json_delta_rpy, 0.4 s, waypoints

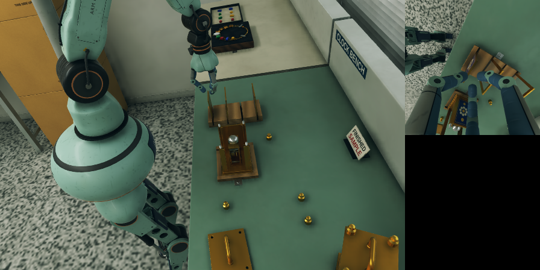R 362 70 144, -1 0 -100, 94 -35 -1, 21, tips 0 -19 147, 16 9 146, -16 9 147. Base. Camera 121 -826 755, 15 73 -66, 93 -34 -17

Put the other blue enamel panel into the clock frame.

{"arm": {"position": {"x": -3.1, "y": 1.4, "z": -22.8}, "rotation": {"roll": -0.4, "pitch": -0.3, "yaw": 0.0}, "grip": 0.21, "thumb": {"thumb_x": 0.0, "thumb_y": -4.0, "thumb_z": 0.0}, "index": {"index_x": 4.0, "index_y": 2.0, "index_z": 0.0}, "middle": {"middle_x": -4.0, "middle_y": 2.0, "middle_z": 0.0}}, "base": {"forward": -0.1, "left": 0.1, "turn_left": 0.0}}
